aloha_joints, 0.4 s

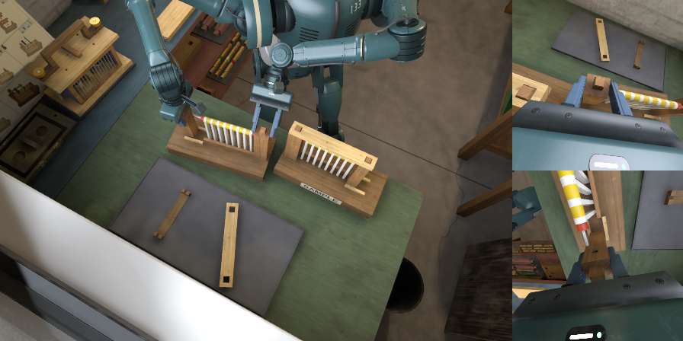R joints 32 123 -39 120 -63 79 -53, 252 -466 1023, -9 6 -99, 85 -51 -11, 37. L joints 113 -20 -98 95 -120 72 -83, 363 -252 1050, 64 -38 -66, -51 -86 0, 43. Torso joints 384. Base. Camera 825 -390 1907, -37 10 -92, 22 98 1
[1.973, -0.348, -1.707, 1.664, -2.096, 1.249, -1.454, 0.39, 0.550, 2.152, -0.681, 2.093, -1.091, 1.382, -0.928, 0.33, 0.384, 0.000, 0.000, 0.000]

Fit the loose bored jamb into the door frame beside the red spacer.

[1.973, -0.348, -1.705, 1.662, -2.093, 1.249, -1.457, 0.30, 0.543, 2.143, -0.679, 2.091, -1.104, 1.373, -0.922, 0.24, 0.384, 0.000, 0.000, 0.000]
